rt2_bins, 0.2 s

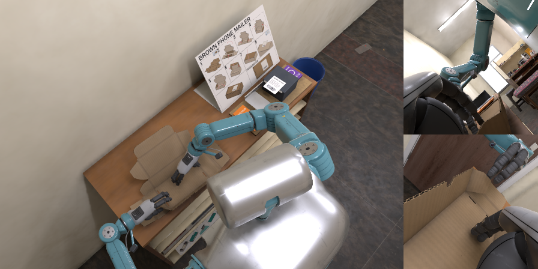R 417 -28 15, 5 3 -100, 4 100 3, 96, tips 15 -12 123, 21 106 124, 4 106 125. L 374 128 62, -6 -71 -71, 6 70 -71, 50, tips 16 -14 125, 21 -79 126, 4 -79 125. Base. Camera -9 198 1223, 38 -29 -88, -69 -72 -6

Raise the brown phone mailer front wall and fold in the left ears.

0 128 128 128 128 128 128 21 129 128 127 128 128 128 128 128 128 134 117 130 128 128 128 123 127 128 128 128 128 128 128 128 128 128 128 128
